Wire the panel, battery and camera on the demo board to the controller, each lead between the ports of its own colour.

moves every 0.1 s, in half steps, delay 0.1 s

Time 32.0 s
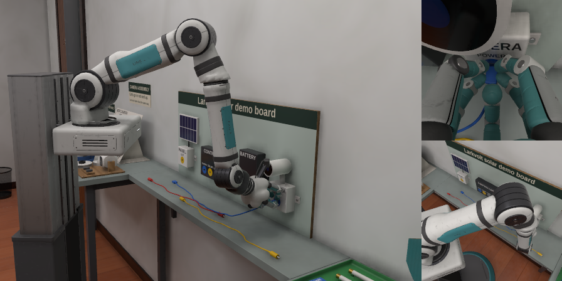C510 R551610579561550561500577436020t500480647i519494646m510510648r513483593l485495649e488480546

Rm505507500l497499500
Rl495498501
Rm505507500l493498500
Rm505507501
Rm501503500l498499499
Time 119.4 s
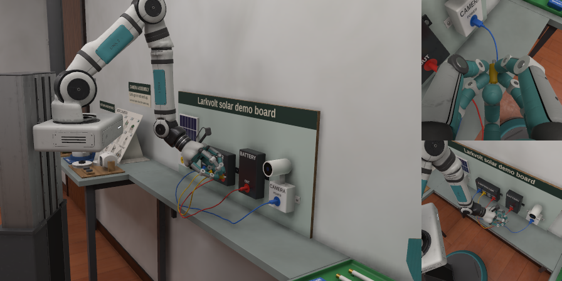C510 R504590594574559468433565465021t500480646i519494647m511510647r513483593l491496645e444453606

R441486596500488500500
R439494599500486500500
R440496601501484502500
R440498601501484502500
R439500599500484500500
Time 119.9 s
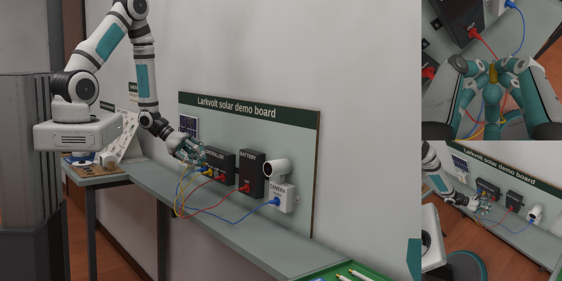C510 R488587621577560476437564457021t500480646i519494647m511510647r513483593l491496645e427449620

R442500600502480499500
R447500603502476501500
R449502603501470502500
R453504604501464502500
R455504605501462504500
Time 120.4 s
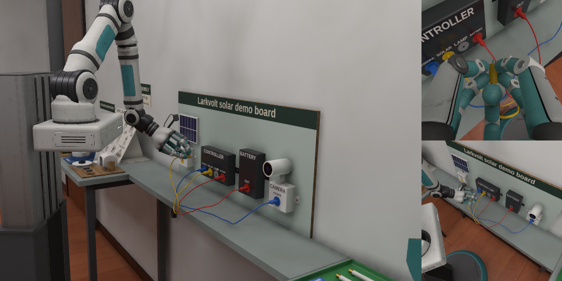C510 R473587651580560493447564445021t500480646i519494647m511510647r513483593l491496645e413451631

R457506604501460504500
R459510602501462502500
R464518597501464502500
R468528591502466501500
R474536588502468501500
